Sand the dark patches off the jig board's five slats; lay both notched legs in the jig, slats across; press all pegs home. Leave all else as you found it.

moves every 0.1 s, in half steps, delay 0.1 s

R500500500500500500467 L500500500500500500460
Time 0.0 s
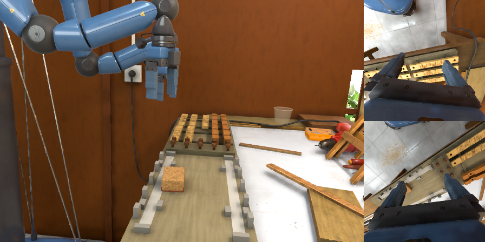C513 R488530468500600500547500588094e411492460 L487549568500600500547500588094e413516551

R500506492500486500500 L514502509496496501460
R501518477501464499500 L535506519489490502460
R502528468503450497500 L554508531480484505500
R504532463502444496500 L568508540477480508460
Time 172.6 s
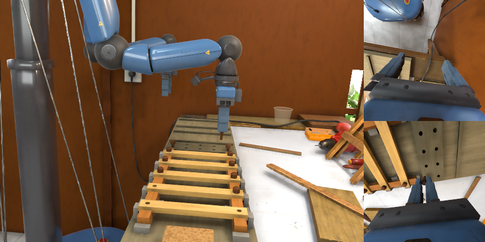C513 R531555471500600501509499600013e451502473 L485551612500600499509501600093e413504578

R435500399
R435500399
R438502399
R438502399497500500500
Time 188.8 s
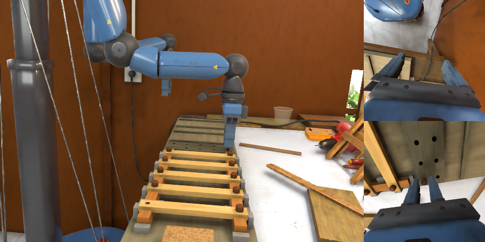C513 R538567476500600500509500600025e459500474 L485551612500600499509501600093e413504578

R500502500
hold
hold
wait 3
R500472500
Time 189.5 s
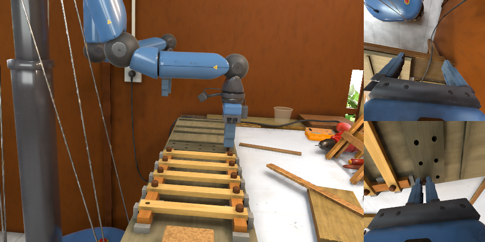C513 R539567476500600500509500600013e459499474 L485551612500600499509501600093e413504578

R497446497
R489442486
R480454467
R465474437500500500500
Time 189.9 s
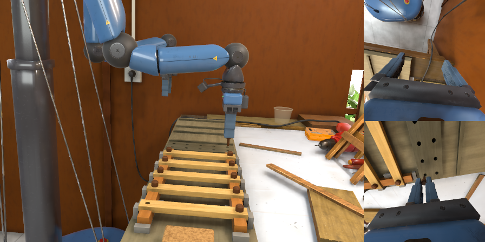C513 R538558475500600500509500600013e457500474 L485551612500600499509501600093e413504578

R450492412
R444500402499500499500
R444502399
R444500399
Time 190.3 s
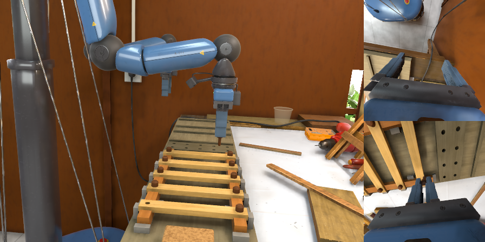C513 R528555458501600500509500600013e449502470 L485551611500600499509501600093e413504578

R444500399
R444500399499500499500
R444500399
R442502398
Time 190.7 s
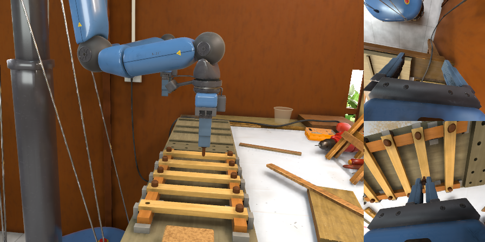C513 R515555435502600500509499600013e442503468 L485551612500600499509501600093e413504578

R442502398
R444500396
R444500396
R444500396499500499500
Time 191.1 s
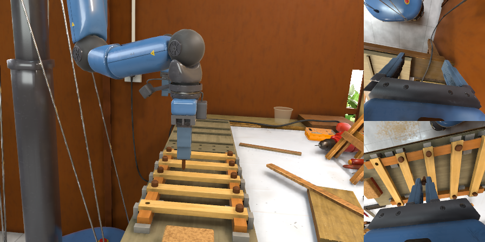C513 R503555413502600501509499600013e441503465 L485551611500600499509501600093e413504578

R445500401
R452500414
R464500432
R477498455
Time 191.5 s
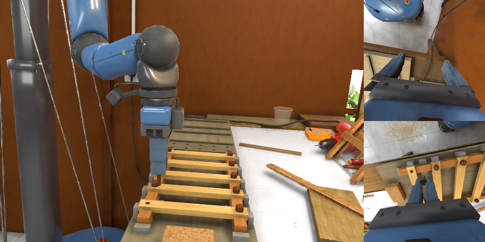C513 R491555392503600501509499600013e443502457 L485551611500600499509501600093e413504578

R488498478
R496500493
hold
hold
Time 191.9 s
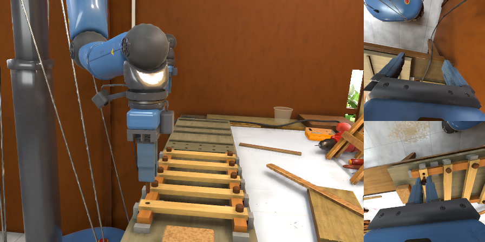C513 R487555386503600500509500600013e444501453 L485551611500600499509501600093e413504578

hold
R501508499500500503500
R501518499500500506500
R500522500
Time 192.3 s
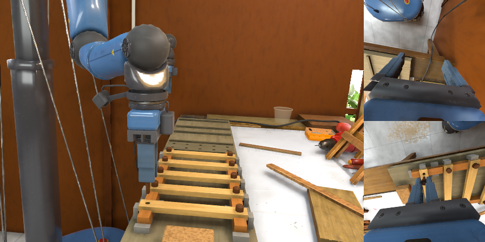C513 R488556385502600500509500600013e444501453 L485551611500600499509501600093e413504578

R501520501
R500520500
R500520500
R500522500
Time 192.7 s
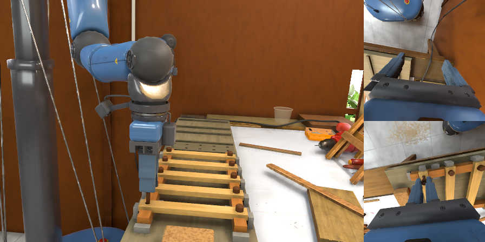C513 R488561385500600500509500600013e444501453 L485551611500600499509501600093e413504578

R500526500
R500534500
R500536500
R500528500
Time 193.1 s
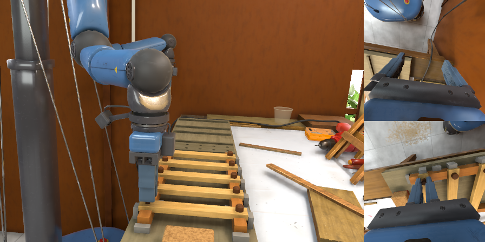C513 R488566385501600500509500600013e445500452 L485551612500600499509501600093e413504578

R500522500501500501512
R500512500
R499502501
R500500503
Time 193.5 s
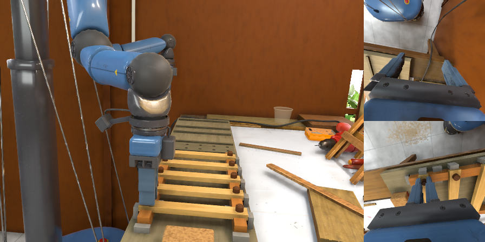C513 R488566385500600500509500600013e445500452 L484551612500600499509501600093e413504578

R500496500
hold
R499496501
hold
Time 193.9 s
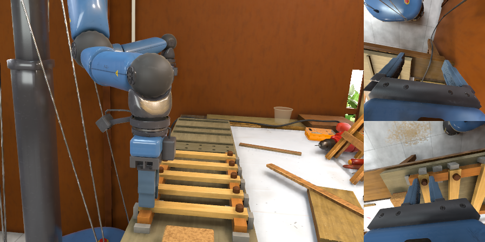C513 R488566385500600500509500600025e445500452 L485551611500600499509501600093e413504578

hold
hold
hold
hold
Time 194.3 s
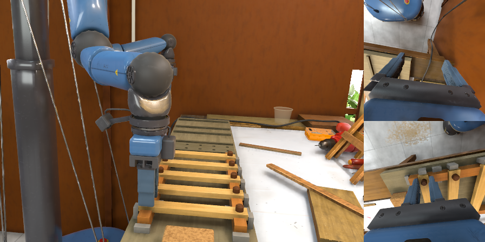C513 R488566385500600500509500600025e445500452 L485551611500600499509501600093e413504578

R500500500
hold
hold
hold
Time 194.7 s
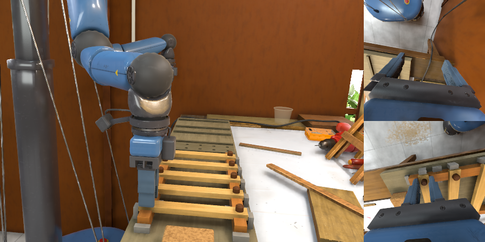C513 R488566385500600500509500600025e445500452 L485551612500600499509501600093e413504578

R503478497
R506460492500500500540
R524470470500500500540
R544488442500500500540
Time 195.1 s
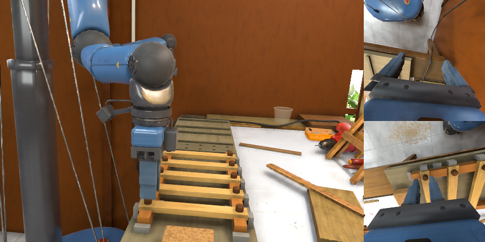C513 R489561384500600500509500600025e445500452 L485551611500600499509501600093e413504578

R563496418500500500540
R571502409500502500537
R559510423
R540518446
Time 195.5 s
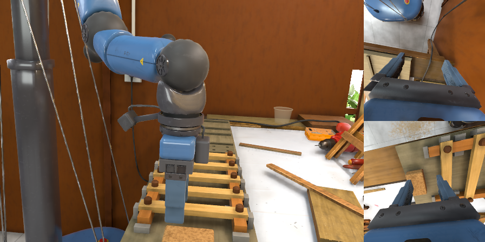C513 R503561366500600500510500600067e457491434 L485551611500600499509501600093e413504578

R521518472
R507514493
R500508503
R499502501
